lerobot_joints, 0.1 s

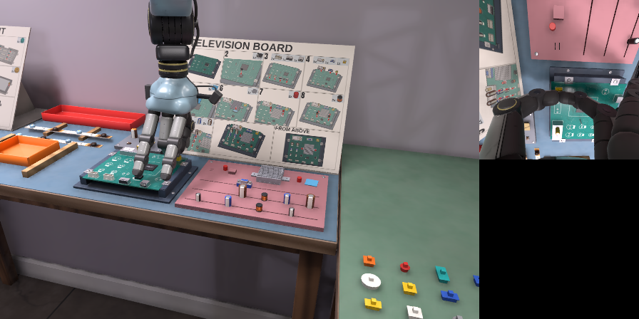R joints 43 52 37 104 -46 43 -154, 684 -174 32, -3 0 -100, -100 9 3, 0, tips 0 -12 156, 30 123 159, 0 8 158, -30 121 160. Torso joints 528. Camera -27 -426 379, 89 14 -43, 16 -99 2
{"j1.pos": 42.7, "j2.pos": 52.0, "j3.pos": 37.1, "j4.pos": 104.0, "j5.pos": -45.6, "j6.pos": 42.5, "j7.pos": -154.4, "grip.pos": 0, "thumb_x.pos": 0.0, "thumb_y.pos": -11.6, "thumb_z.pos": 156.0, "index_x.pos": 30.3, "index_y.pos": 122.6, "index_z.pos": 159.0, "middle_x.pos": 0.0, "middle_y.pos": 7.9, "middle_z.pos": 158.4, "ring_x.pos": -30.3, "ring_y.pos": 120.9, "ring_z.pos": 160.5, "t1.pos": 527.6}

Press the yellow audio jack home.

{"j1.pos": 42.3, "j2.pos": 52.9, "j3.pos": 36.5, "j4.pos": 103.6, "j5.pos": -46.0, "j6.pos": 42.2, "j7.pos": -154.2, "grip.pos": 0, "thumb_x.pos": 0.0, "thumb_y.pos": -11.9, "thumb_z.pos": 157.1, "index_x.pos": 30.3, "index_y.pos": 122.6, "index_z.pos": 159.1, "middle_x.pos": 0.0, "middle_y.pos": 6.7, "middle_z.pos": 160.0, "ring_x.pos": -30.3, "ring_y.pos": 121.9, "ring_z.pos": 159.4, "t1.pos": 526.6}
